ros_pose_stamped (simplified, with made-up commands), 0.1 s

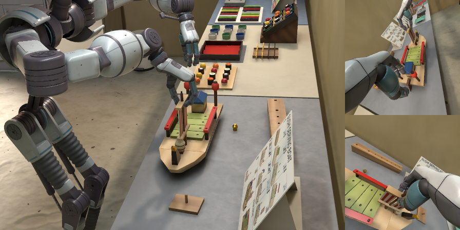R 624 -104 247, -1 1 -100, 100 7 -1, 16, tips 22 38 153, 33 74 155, 9 75 154. L 516 305 247, 0 -2 -100, -64 77 -2, 46, tips 21 -25 153, 33 -91 155, 9 -92 155. Base. Camera 1179 -1624 1000, -33 83 -45, 94 34 -6
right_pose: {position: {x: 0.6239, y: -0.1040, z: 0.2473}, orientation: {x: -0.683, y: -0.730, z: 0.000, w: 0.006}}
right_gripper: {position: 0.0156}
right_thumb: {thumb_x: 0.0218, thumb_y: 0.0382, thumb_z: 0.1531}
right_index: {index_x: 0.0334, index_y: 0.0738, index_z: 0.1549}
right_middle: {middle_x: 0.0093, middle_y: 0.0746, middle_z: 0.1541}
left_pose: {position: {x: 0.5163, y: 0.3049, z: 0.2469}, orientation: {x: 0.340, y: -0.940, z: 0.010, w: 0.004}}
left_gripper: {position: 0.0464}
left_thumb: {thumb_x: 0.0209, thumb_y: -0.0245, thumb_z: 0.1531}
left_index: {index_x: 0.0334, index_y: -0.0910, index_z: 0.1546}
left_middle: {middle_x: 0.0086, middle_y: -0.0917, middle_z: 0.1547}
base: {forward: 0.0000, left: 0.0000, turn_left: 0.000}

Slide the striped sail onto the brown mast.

right_pose: {position: {x: 0.6235, y: -0.1049, z: 0.2473}, orientation: {x: -0.683, y: -0.730, z: 0.000, w: 0.006}}
right_gripper: {position: 0.0009}
right_thumb: {thumb_x: 0.0228, thumb_y: 0.0457, thumb_z: 0.1511}
right_index: {index_x: 0.0329, index_y: 0.0693, index_z: 0.1534}
right_middle: {middle_x: 0.0088, middle_y: 0.0711, middle_z: 0.1526}
left_pose: {position: {x: 0.5258, y: 0.2993, z: 0.2468}, orientation: {x: 0.352, y: -0.936, z: 0.010, w: 0.004}}
left_thumb: {thumb_x: 0.0210, thumb_y: -0.0243, thumb_z: 0.1531}
left_index: {index_x: 0.0334, index_y: -0.0916, index_z: 0.1546}
